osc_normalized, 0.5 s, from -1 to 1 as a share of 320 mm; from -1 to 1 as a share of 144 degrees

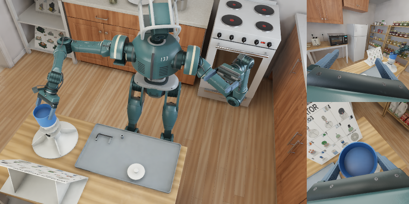R 478 -524 267, 53 -27 -80, -44 -90 1, 98. L 376 329 578, 78 -62 -7, -62 -76 -17, 110. Base. Camera 1240 172 1394, -65 -9 -76, -18 98 4

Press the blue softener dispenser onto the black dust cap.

[-0.004, 0.000, -0.009, -0.009, -0.019, 0.000, -0.62, 0.000, 0.000, 0.000, 0.000, 0.000, 0.000, -1.00, 0.000, 0.000, 0.000]
